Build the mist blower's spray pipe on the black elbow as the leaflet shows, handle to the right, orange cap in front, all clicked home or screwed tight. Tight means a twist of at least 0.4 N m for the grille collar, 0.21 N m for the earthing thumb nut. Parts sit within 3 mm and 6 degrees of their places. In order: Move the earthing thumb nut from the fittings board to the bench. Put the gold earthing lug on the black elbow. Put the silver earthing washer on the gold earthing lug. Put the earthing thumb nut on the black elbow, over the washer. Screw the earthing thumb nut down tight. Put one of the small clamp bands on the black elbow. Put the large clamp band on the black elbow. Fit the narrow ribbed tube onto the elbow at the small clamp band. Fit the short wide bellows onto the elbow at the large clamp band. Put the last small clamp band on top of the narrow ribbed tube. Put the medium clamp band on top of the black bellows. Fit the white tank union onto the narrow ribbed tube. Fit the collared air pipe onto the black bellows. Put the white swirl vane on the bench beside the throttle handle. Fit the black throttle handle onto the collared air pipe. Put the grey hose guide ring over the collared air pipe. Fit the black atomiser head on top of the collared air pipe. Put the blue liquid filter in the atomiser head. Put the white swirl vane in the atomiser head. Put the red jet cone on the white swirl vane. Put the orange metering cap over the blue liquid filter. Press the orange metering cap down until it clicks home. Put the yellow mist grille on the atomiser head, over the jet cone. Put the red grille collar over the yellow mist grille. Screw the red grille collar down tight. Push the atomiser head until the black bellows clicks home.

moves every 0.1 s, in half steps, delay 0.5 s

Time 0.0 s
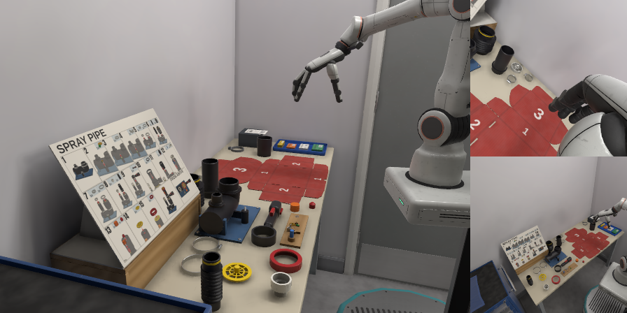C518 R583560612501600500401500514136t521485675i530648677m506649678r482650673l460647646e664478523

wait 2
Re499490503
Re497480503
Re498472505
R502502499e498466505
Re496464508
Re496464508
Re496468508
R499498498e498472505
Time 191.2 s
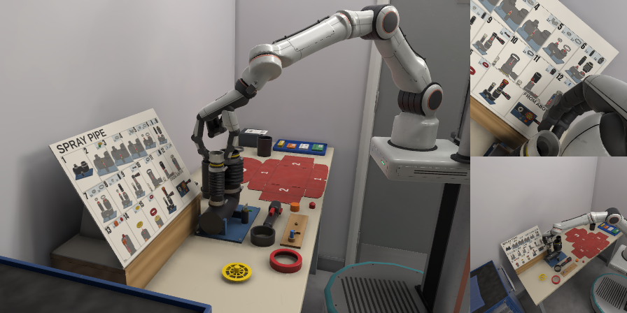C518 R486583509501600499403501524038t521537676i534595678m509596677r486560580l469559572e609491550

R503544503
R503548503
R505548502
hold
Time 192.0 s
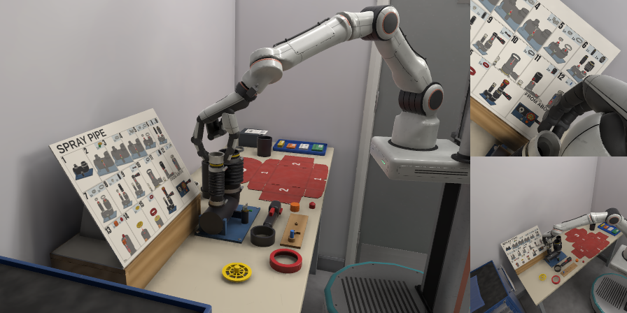C518 R485585508499600498403500524037t521536676i533593677m509595676r486560580l469559572e608492550

R505528502
R505518502
R505508502
R505502502
R503496503
R503494503
R505492502
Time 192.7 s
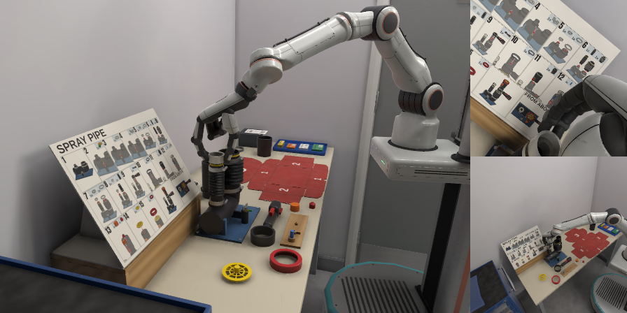C518 R485585508500600498403500524037t521536676i533594677m509595676r486560580l469559572e608492550

hold
hold
R503500501
R503506501
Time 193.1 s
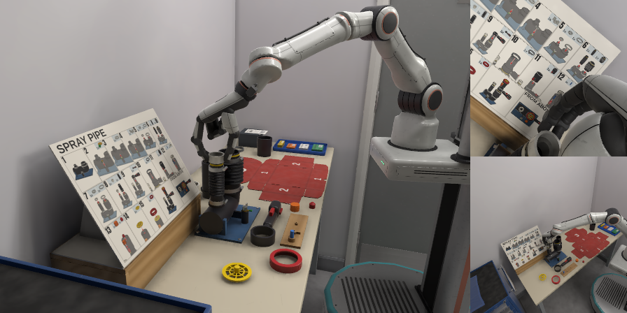C518 R485585509500600499403501524038t521536677i533594677m509595677r486560580l469559572e608492550

R503508503
hold
hold
Rt502523494i499489497m500490497
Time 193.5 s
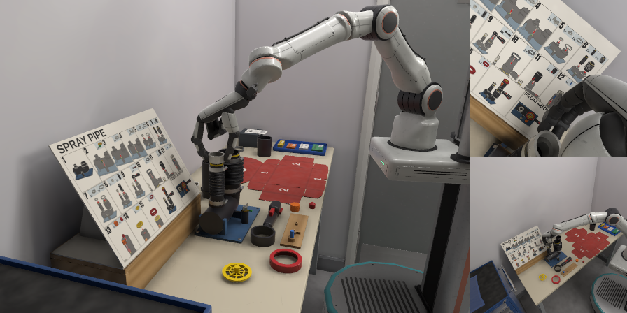C518 R485585509500600499403500524038t521536677i533594678m509595677r486560580l469559572e608491550

Rt500501500i500500501m500499500
Rt500499500i500501500m500501500
R504508501t500499500i500502500m500502500
Rt500499500i500502500m500502500
Rt500498500i500502500m500502500
Rt500492500i500509500m500509501r500500504l501498504
R503498503t500493500i500509500m500510501r500498505l500498505
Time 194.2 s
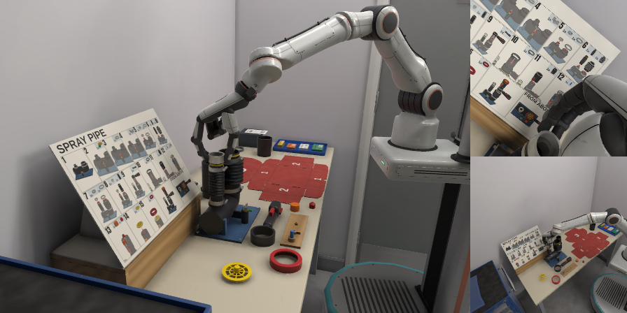C518 R485585509500600499403500524039t521534677i534594678m509596677r486560580l469559572e608492550

Rt500496500i500506500m500506501r500496506l501497505
Rm501500500r500498507l501499506
R503490501t500501500m500498500r500500506
R503476501r500501505l500500504
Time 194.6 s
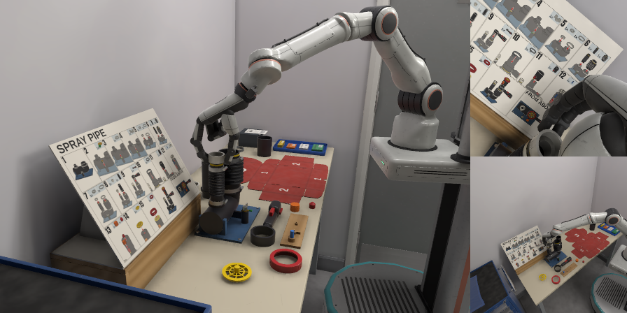C518 R485586508501600499403501524044t521532677i534597678m509599677r486560580l469559572e608492550

R503462501r500500503
R503454501r500500503l500500502
R503454501l501500502
R503462501r500500501
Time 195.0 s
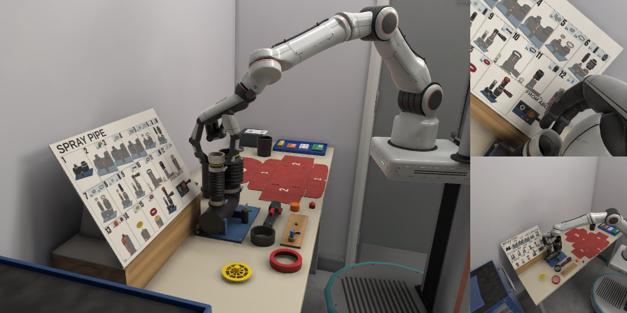C518 R485586509501600499403501524059t521526677i534605678m509607678r486557587l469556579e608492550

R503476501
hold
hold
hold
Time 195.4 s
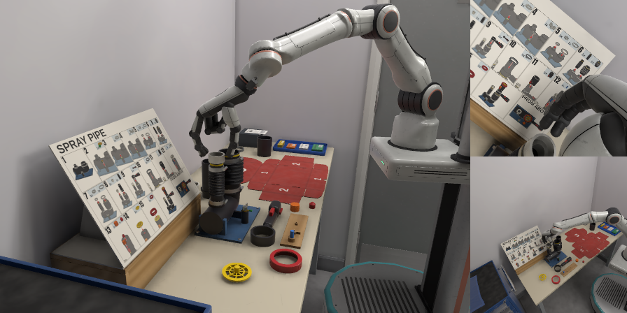C518 R485580509501600498403501524057t521527677i534605678m509606678r486557593l469556583e609490550

R499488522t500495500i500505500m500505500
R496480542500502500500t500493500i500508500m500507500
R493482575500504500500
R491492599500506500500i500503500m500503500
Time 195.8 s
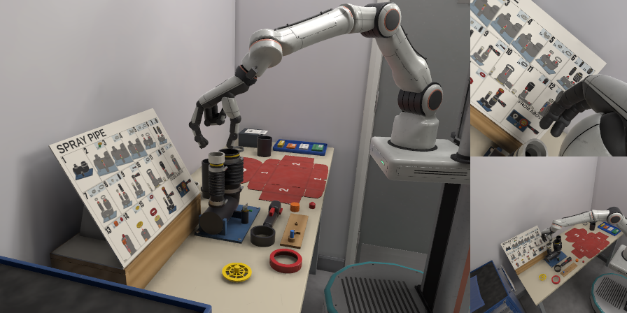C518 R486574508501600499403501524057t521527677i534605678m509606678r486557594l470556584e610490551

R490498619501508502500
R488500626501508502500
R488506626500508500500
R488520624502508499500
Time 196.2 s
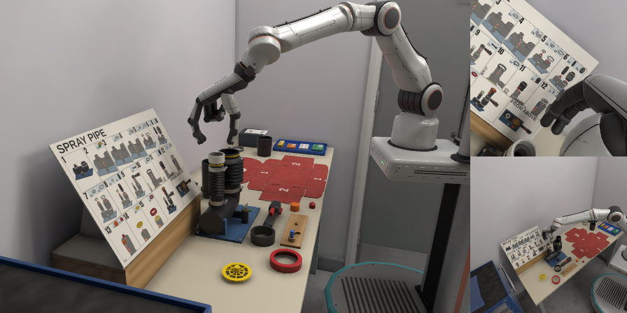C518 R484572517501600499403501525070t521521677i534612678m509612678r486557594l470556584e611487554

R489546610503508501500
R490570602503510501500
R492578584503508501500
R495574568503506501500
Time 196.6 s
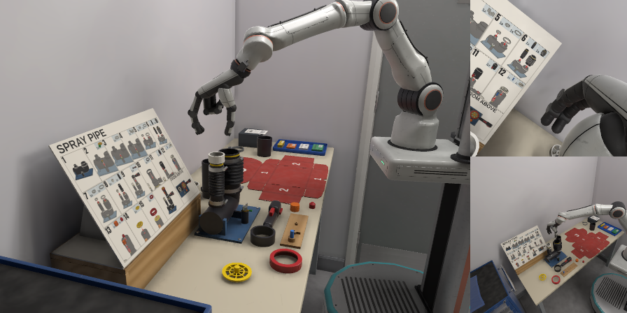C518 R482572540500600499405501530071t521520677i534613678m509613678r486557594l470556584e612484562

R499562543
R501548521501502502500
R500522506
R503506501
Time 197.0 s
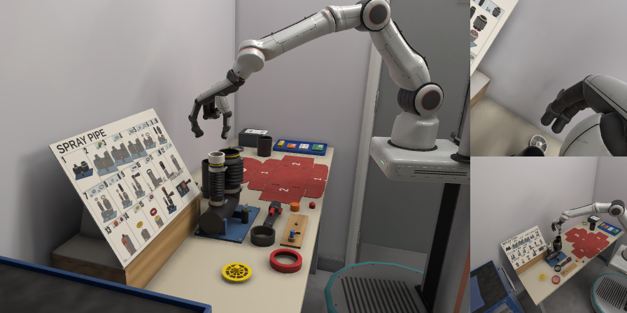C518 R479584564501600499407501536071t521520677i534613678m509613678r486557594l470556584e609485569

hold
hold
R499516498
R497536497
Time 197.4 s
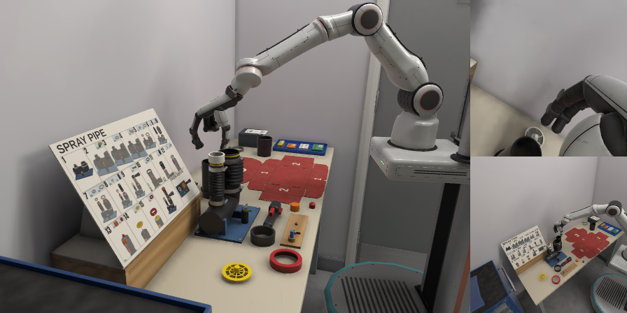C518 R479597572501600500407501538071t521520677i534613678m509613678r486557594l470556584e605488572

R499548496
R499546498
R502542499
R502540499
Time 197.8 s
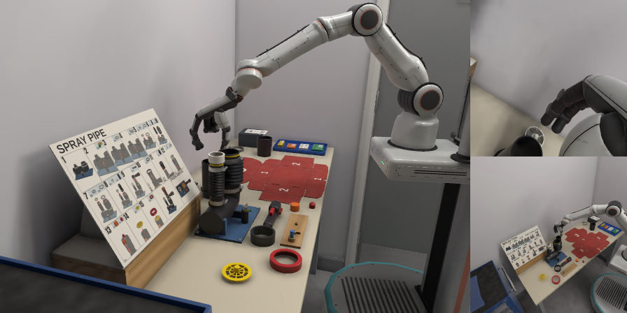C518 R479597572500600500407500538071t521520677i534613678m509613678r486557594l470556584e605489572

R502536499
R503532501
R503518501
hold
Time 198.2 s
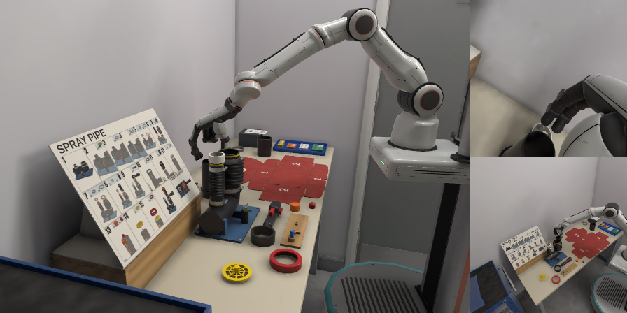C518 R478607571500600500407500538071t521520677i534613678m509613678r486557594l470556584e601493572

hold
hold
Rt500506500i500495500m500495500
hold
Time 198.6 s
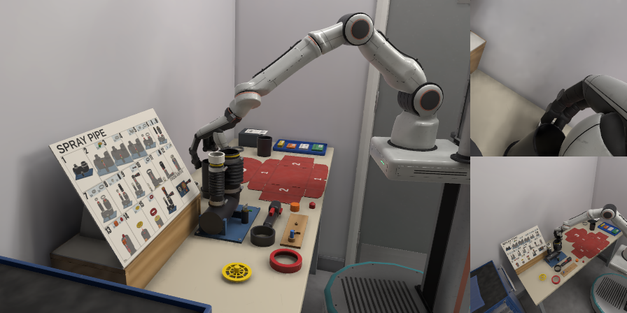C518 R478615570500600500407500538071t521520677i534613678m509613678r486557594l470556584e598496571

Rt500506500i500495500m500495500
Rt500505500i500495500m500495500
Rt500504500i500495500m500495500
Rt500500499i500495500m500499500
Rt500501500i500499500m500499500
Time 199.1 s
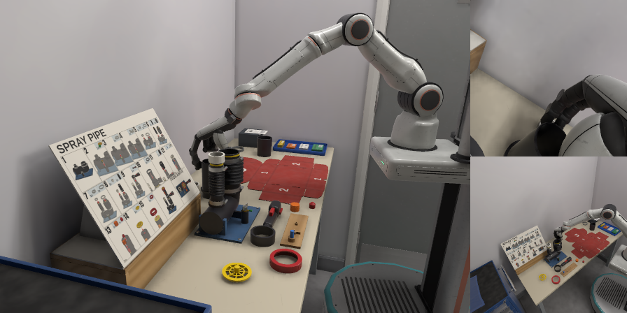C518 R478615570500600500407500538066t521523677i534610678m509610678r486557594l470556584e598496571

Rt501518497i499493499m500492498r500500498l500500498
Rt503535492i498486497m499484495r500500496l501500496
Rt504546486i498479495m499478493r500500496
Rt504543486m499478492r500500496l501501496
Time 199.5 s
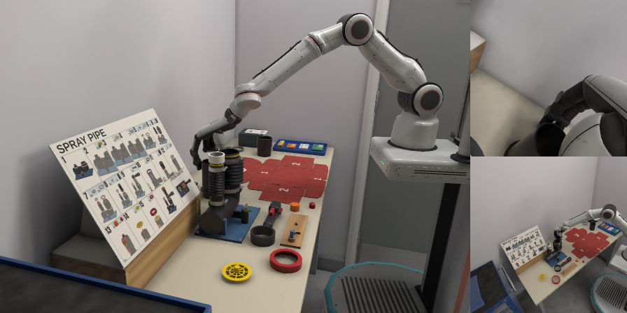C518 R478615570500600500407500538057t521527677i534605678m509605678r486557594l470556584e598496571

Rt504544486i497476494m500476492r500500496l501501496
R501488502r500500496
R501474502r500501496l500501497
R503462501i497477494r500501496l500501497
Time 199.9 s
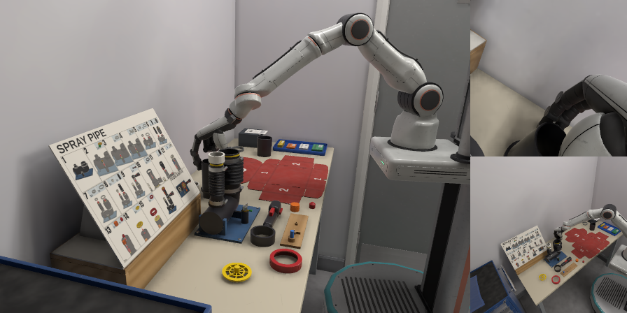C518 R478615570500600500407500538052t521530676i534604678m508605678r486557590l470556581e598496571

R503458501
R503468501r499501496l500501497
R503484501
hold
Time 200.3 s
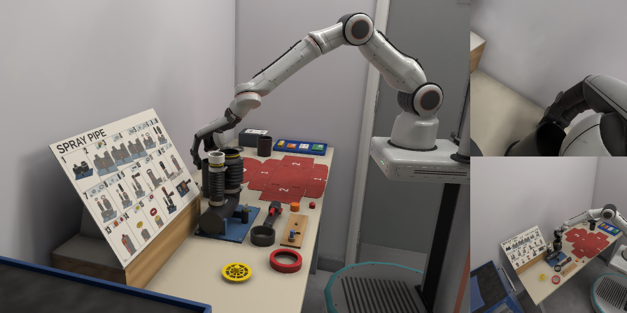C518 R477613570500600500407500538052t521530677i534603678m509604678r486557585l470557577e599495571

Rr500502499l500501499
hold
R503486501500502500500
R504464499t505544486r499502499
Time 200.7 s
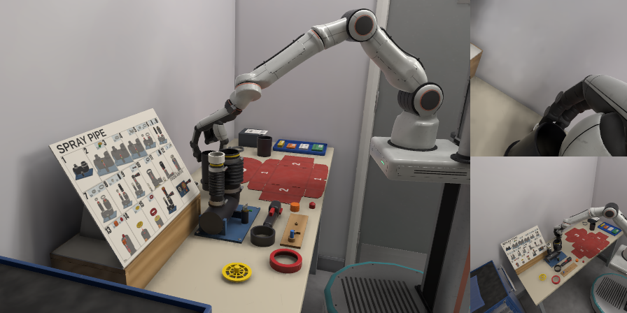C518 R478607570500600500407500538052t521530677i534603678m509604678r486558581l469558573e601493571

R505434492500502500500
R510412486500506500500
R512394481500508500500
R513382478500508500500
R513378478500508500500
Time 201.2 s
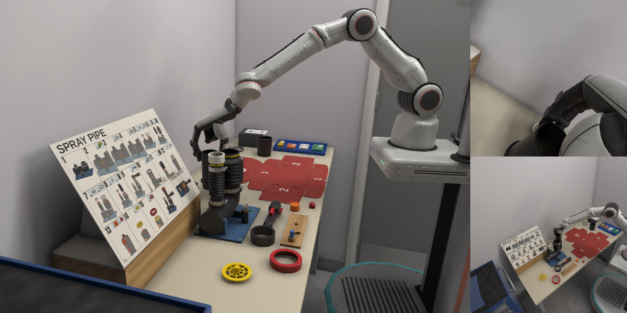C518 R478606570500600500408500539052t521530677i534603678m509604678r486560580l469560572e601493571

R515376477500508500500
R518380472499508498500
R521386465499508498500
R532412442499508498500
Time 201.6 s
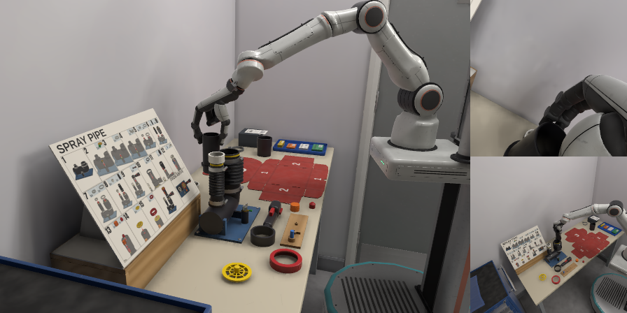C518 R479586567499600500410499543052t521530677i534603678m509604678r485561579l469560572e607487570

R546452415501508497500
R552490402501508497500
R549506408500508500500
R539518432
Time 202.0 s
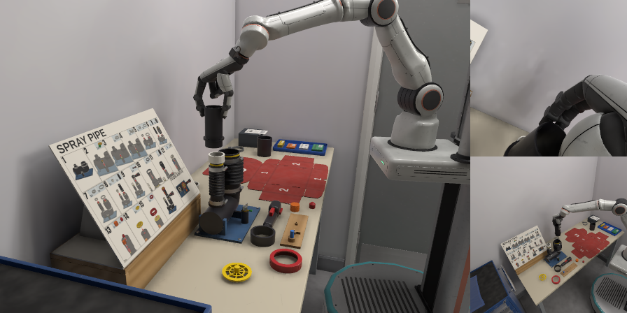C518 R482560561499600500413499548052t521530677i534603678m509604678r485561579l469560572e615481569

R522532466499502498500
R508532493
R503516501
R503500501
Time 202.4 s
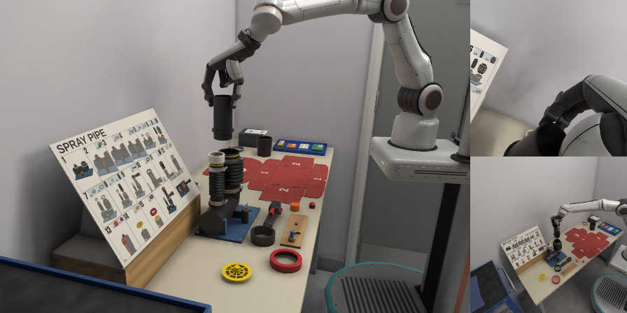C518 R491552543499600500416499554052t521530677i534603678m509604678r485561579l469560572e620478563

hold
hold
R501512502500498500500
R503526501500496500500
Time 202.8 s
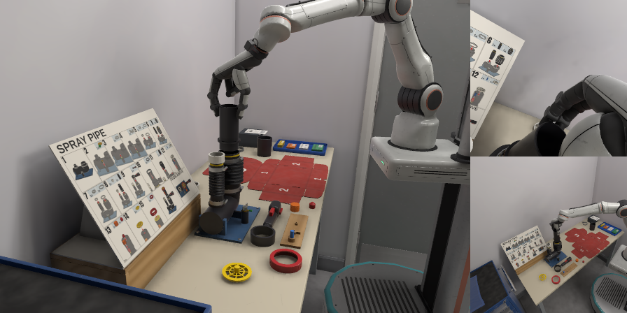C518 R495558536499600500417499556052t521530677i534603678m509604678r485561579l469560572e621478560

R503534501
R503528503
R503514503
hold
R503496501
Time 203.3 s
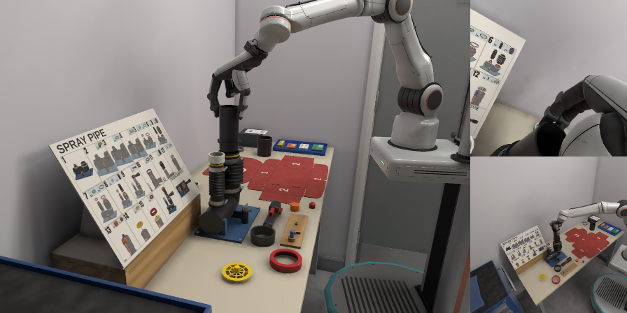C518 R495560536499600500416499555052t521530677i534603678m509604678r485561579l469560572e621479560

hold
R503498501
R503506501
R503514501
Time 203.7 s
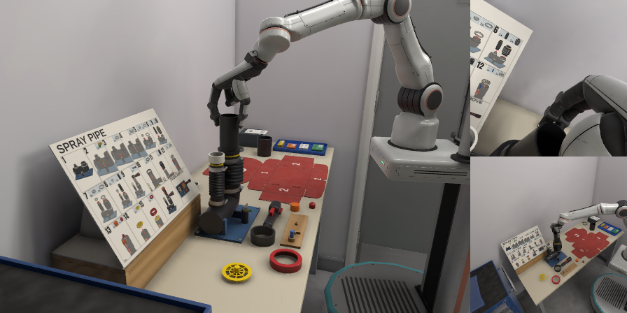C518 R495565536499600500416499554052t521530677i534603678m509604678r485561579l469560572e620479560

R503518503
R503524503
R503532503
R503538503
R503544503
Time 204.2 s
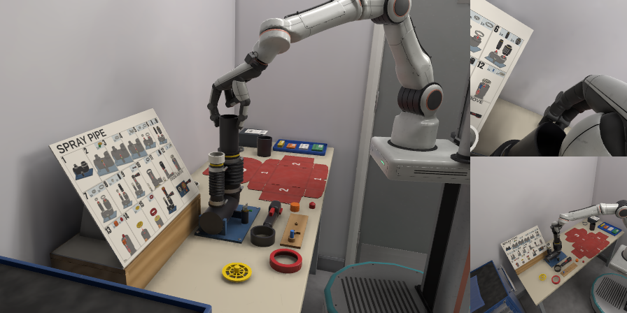C518 R495566536499600500416499554052t521530677i534603678m509604678r485561579l469560572e620479560

R503552503
hold
hold
R504540501m500479494
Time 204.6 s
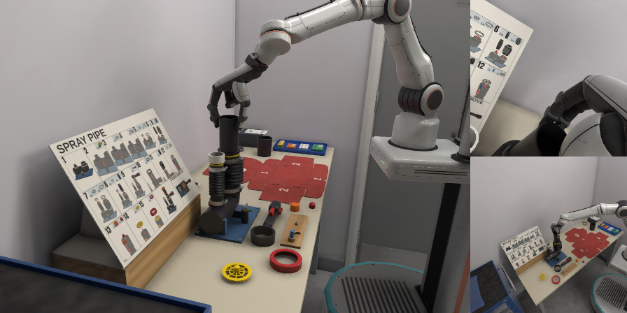C518 R495567536498600500416499554052t521530676i534603678m509604677r485561579l469560572e620479560

R504528501
R504518501
R505510502
R505502502
R504498501
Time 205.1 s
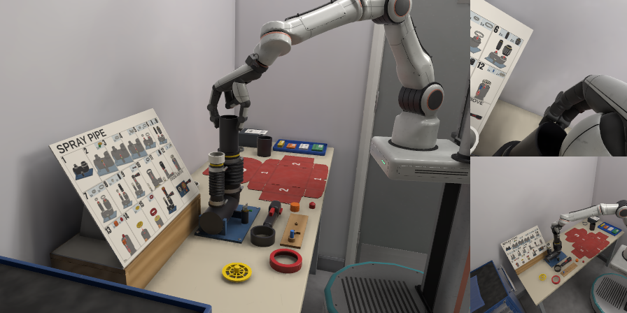C518 R494567536497600499416498554052t521529676i534602677m509603677r485561579l469560572e620479560

R503496501
R503494501
hold
hold
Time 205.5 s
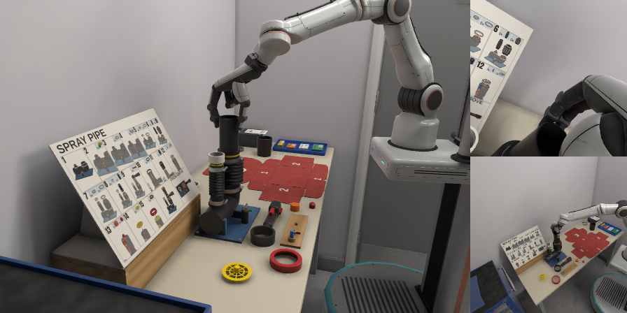C518 R495567536499600500416499554052t521529676i534602677m509603677r485561579l469560572e620479560

R504502501
R504508501
hold
R503508503
hold
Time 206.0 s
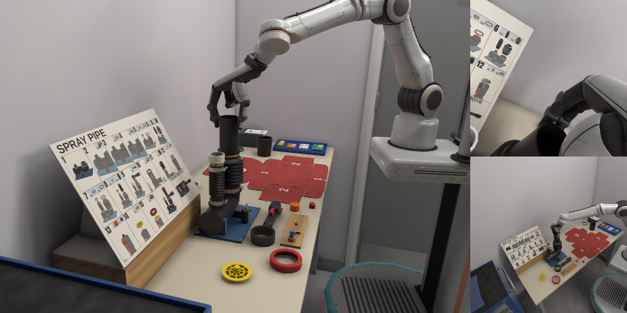C518 R495567536499600500416499554052t521529676i534602677m509603677r485561579l469560572e620479560

hold
R504510501t502524495i499489498m500489497
Rt500499500i500499500m500499500
Ri500501500m500501500
Rt500499500i500501500m500501500
Rt500499500i500502500m500502500
Rt500498500i500502500m500502500
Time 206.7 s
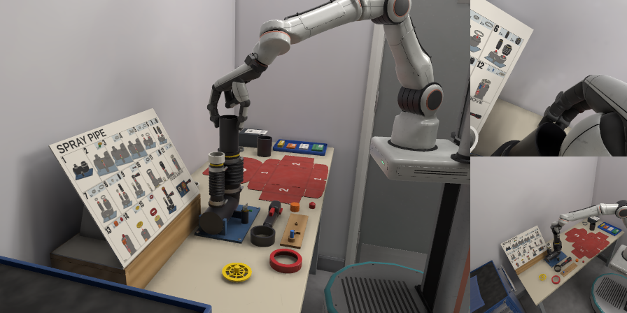C518 R495567536498600500416499554052t521529676i534602677m509603677r485561579l469560572e620479560

Rt500491500i499509500m500508500r500498505l501498504
R503498503t501492500i499510500m500510500l500498504
Rt501495500i500506500m500507500r500497509l501497508
Rt501500500i500501500m501500500r500499506l500499505
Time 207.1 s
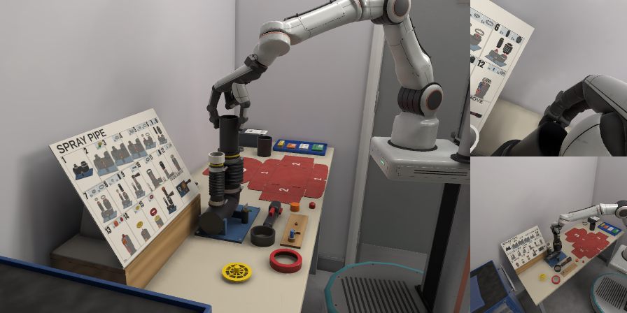C518 R495568536499600500416499554057t521527677i534604678m509606678r485561579l469560572e620479559

R503488503t500501500i500499500m500497500r500500505l500500504
R503470501r500500503l501500502
R503450501r500500503l501500502
R503438501l501500502
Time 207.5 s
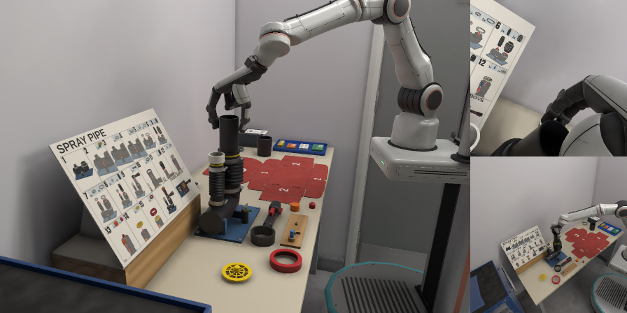C518 R495568536499600500416499554074t521519677i533614678m509615678r485559584l469558576e620480559

R501440502r500499502l501500502
R501452502
R503468503r500499501l501499501
Rl500499501
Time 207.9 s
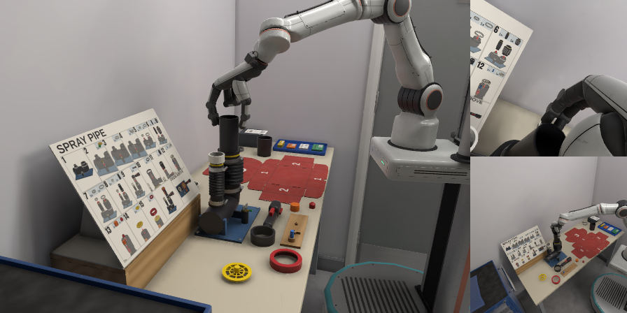C518 R495564536499600500416499554072t521520677i534613678m509613678r485558591l469557581e620479560

hold
hold
hold
R494480513t500503500i500497500m500498500
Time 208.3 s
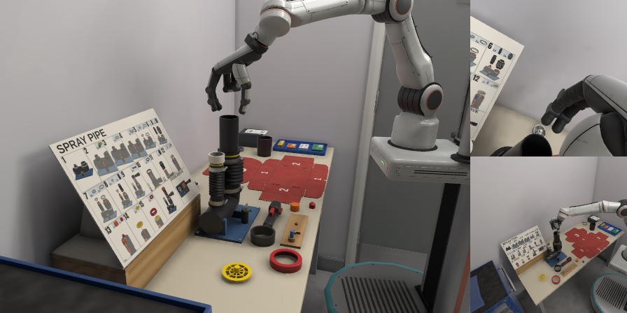C518 R495552536499600500416499554072t521520677i534613678m509613678r486557593l470556584e622478560

R483464530501498502500t500508500i500492500m500492500l501500500
R465460555t500512500i500488500m500488500
R452472577501500502500t500511500i500489500m500488500
R442504591501500504500t500510500i500489500m500488500
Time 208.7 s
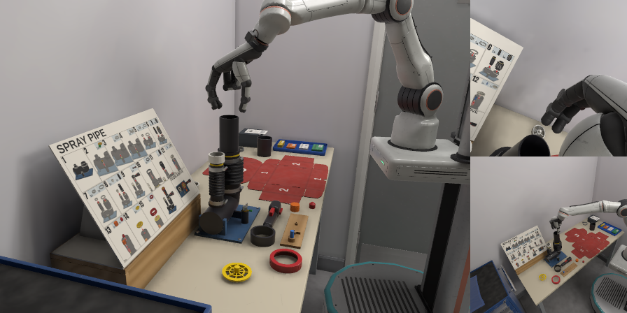C518 R495552536499600500416499554072t521520677i534613678m509613678r486557594l469555584e622478560

R441540590502498506500t500509500i500489500m500488500
R443564589t500510500i500489500m500488500
R446574586502500506500t500510500i500494500m500495500
R450584580503500508500t500504500i500496500m500496500
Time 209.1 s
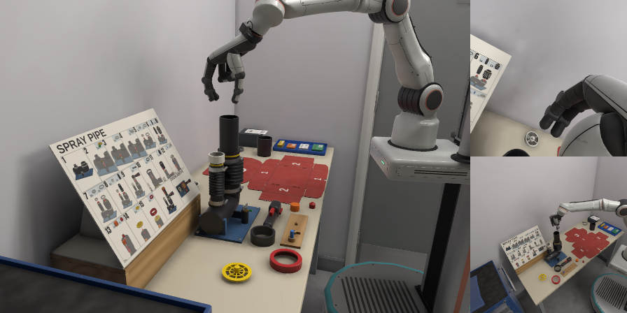C518 R489546544499600501415498553053t522529677i534603678m509603678r486557594l470555584e620479562

R454590572t500504500i500497500
R464602560502500506500t500504499m500497500
R473612544503500508500t501517495i499492498m500492497r500501497l500501497
R481622535t500503499i500499499m500499499r501500500l501500500
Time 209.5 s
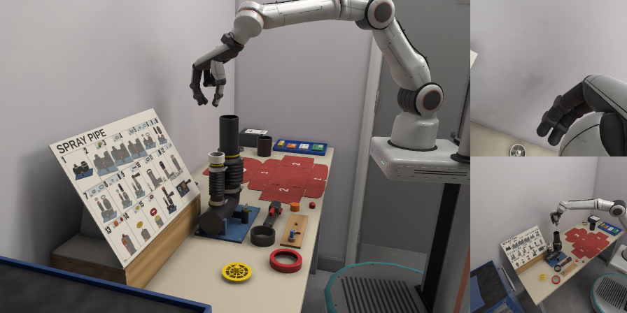C518 R476555564497600502415497552026t522541677i534589678m509588678r486557594l470555584e612484567

R483622530504500505500t499496502i500501501m500503501r500500501l500500501
R483624530504500505500t499492503
R482624528502498506500m500502501
R484614527502498506500
